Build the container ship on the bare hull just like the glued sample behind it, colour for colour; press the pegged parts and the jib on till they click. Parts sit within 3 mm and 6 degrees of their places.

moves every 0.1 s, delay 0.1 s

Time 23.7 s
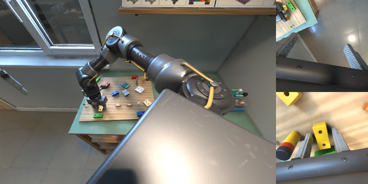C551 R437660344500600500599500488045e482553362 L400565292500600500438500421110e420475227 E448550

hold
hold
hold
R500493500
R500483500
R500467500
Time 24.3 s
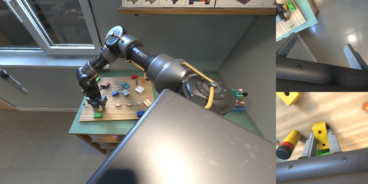C551 R437659344500600500599500488025e482552362 L400565292500600500438500421110e420475227 E448550

R501453500
R507451503
R517461507
R534476515500499499500e533478516
R551488523500498499500e547485522
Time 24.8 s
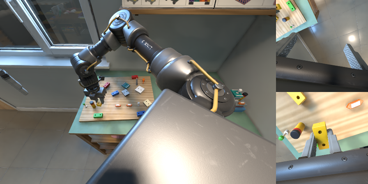C550 R441641346500600500599500488025e488540366 L400565292500600500438500421110e420475228 E448550

R564495528e559490525
R571497531500498500500e574504528
R573497531500497500500
R573497531500497500500e583512518
R573497531500497499500e585512511
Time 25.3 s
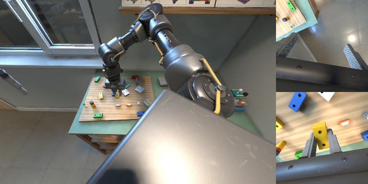C551 R470637359499600500600501492025e516537377 L400565292500600500438500421110e420475227 E448550

R573498532500497499500
R573498532500496499500
R573498532500496500500
R573497531500496500500
R572497531500497499500
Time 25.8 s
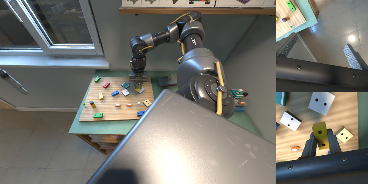C551 R505636374499600500600501498025e556543377 L400565292500600500438500421110e420475227 E448550

R572497531501497499500
R571497532501497499500
R567498529501496500500
R558498526
R550498523500497499500e528508481
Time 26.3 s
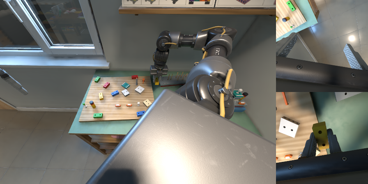C551 R535635387499600500600501503025e588552365 L400565292500600500438500421110e420475227 E448550

R551497524e522501483 Le500500501
R559497527501497499500e522496482 Le500501500
R567498530501497499500e521493483
R572498532501497500500e515487487 Le500500500
R573499533501497500500e507483493 Le500500500
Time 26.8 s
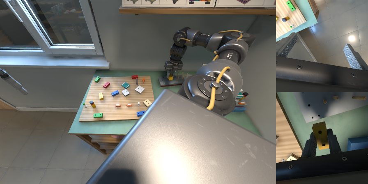C551 R565635400500600499600500508025e601553355 L400565292500600500438500421110e420475227 E448550

R573500533501497499500e500483499
R570501533501497499500e492486507 Le499500500
R566503532e483494514
R557507527501498499500e478506518
R544511521e477517520
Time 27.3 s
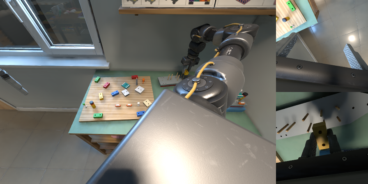C551 R598635414500600499599501511025e600546356 L400565292500600500438500421110e420475227 E448550

R527512514
R512508508
hold
hold
hold
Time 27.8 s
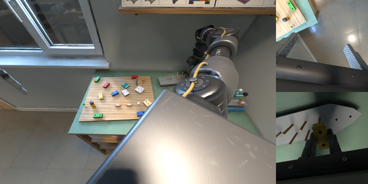C551 R608638419500600500599500513025e592552362 L400565292500600500438500421110e420475227 E448550

hold
hold
R499501500
hold
R499500500
